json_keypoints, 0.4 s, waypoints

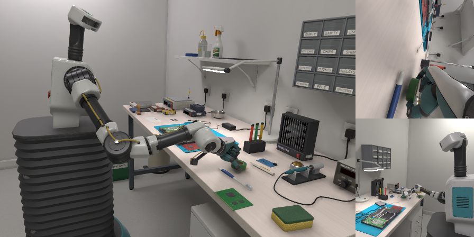R 618 -520 21, 68 -39 -62, 50 87 0, 37, tips 15 11 115, 15 82 115, 6 44 68, -10 40 60, -20 39 55. Camera -15 -1268 460, 41 88 -26, 91 -41 4
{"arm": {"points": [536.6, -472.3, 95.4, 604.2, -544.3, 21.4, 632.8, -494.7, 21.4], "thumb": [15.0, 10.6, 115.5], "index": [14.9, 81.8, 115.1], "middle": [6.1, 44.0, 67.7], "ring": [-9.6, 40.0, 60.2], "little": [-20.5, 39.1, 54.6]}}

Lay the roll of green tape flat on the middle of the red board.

{"arm": {"points": [536.8, -472.1, 125.3, 608.4, -537.1, 51.3, 628.9, -501.5, 51.3], "thumb": [15.2, 21.5, 114.0], "index": [16.0, 71.5, 113.1], "middle": [6.1, 44.0, 63.2], "ring": [-9.6, 41.2, 56.9], "little": [-20.7, 39.6, 52.3]}}
